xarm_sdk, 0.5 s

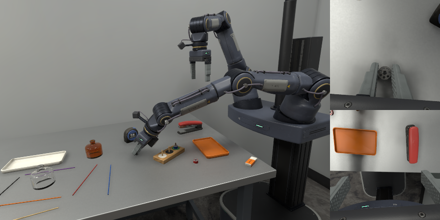R 442 -56 300, 0 0 -100, 0 -100 0, 110. L 772 -41 19, 42 -45 -79, -73 -68 0, 20. Camera 937 731 410, -36 -90 -27, -92 38 -6
right.set_servo_cartesian([442.2, -55.7, 300.1, 180.0, 0.1, -0.1])
right.set_gripper_position(850)
left.set_servo_cartesian([772.4, -41.5, 19.3, -179.9, -38.0, -47.3])
left.set_gripper_position(154)

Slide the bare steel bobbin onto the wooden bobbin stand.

right.set_servo_cartesian([442.2, -55.6, 300.0, 180.0, 0.1, -0.1])
left.set_servo_cartesian([769.3, -37.3, 46.4, -179.7, -38.1, -47.3])
left.set_gripper_position(104)
